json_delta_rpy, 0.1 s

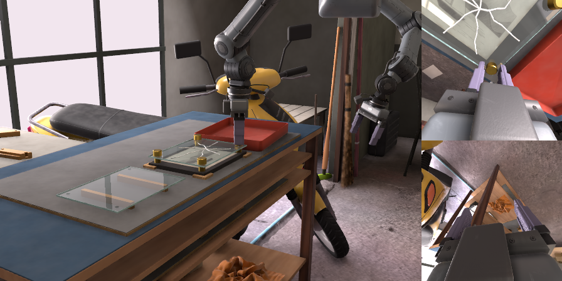R -67 -121 832, 30 0 -95, -73 65 -23, 94. L 248 422 921, 0 0 -100, 33 -94 0, 32. Base. Camera -167 1670 1260, 36 -90 -25, -93 -37 0

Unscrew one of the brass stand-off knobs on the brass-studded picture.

{"left": {"rotation": {"roll": 0.0, "pitch": 0.0, "yaw": -12.6}}}
